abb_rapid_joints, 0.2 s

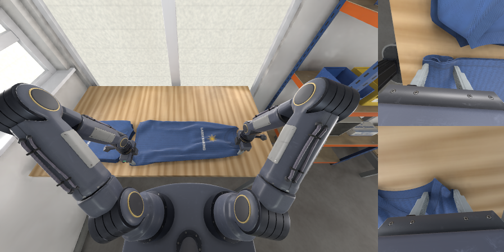R joints 10 41 -11 112 -31 23 -80, 404 -303 16, 0 0 -100, -100 0 0, 55. L joints 21 36 -5 124 -52 19 -65, 340 318 17, 1 -1 -100, 100 0 1, 54. Torso joints 551. Base. Head 0 54. Camera 45 0 754, 58 0 -81, 0 -100 0
T_ROB_R: MoveAbsJ [9.9,41.4,-11.2,112.4,-30.8,23.3,-79.8], vmax, fine, tool0;
T_ROB_R: g_MoveTo 54.9;
T_ROB_L: MoveAbsJ [21.1,35.6,-5.1,123.8,-52.3,18.7,-65.3], vmax, fine, tool0;
T_ROB_L: g_MoveTo 54.5;
Set_torso [550.5];
Set_base [0.0,0.0,0.0];
Set_head [0.0,54.4];

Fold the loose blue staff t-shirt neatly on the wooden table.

T_ROB_R: MoveAbsJ [9.9,41.8,-11.2,112.3,-30.8,23.0,-79.8], vmax, fine, tool0;
T_ROB_R: g_MoveTo 50.9;
T_ROB_L: MoveAbsJ [21.0,36.2,-5.4,123.6,-52.5,18.4,-65.1], vmax, fine, tool0;
T_ROB_L: g_MoveTo 50.5;
Set_base [0.0,0.1,0.0];
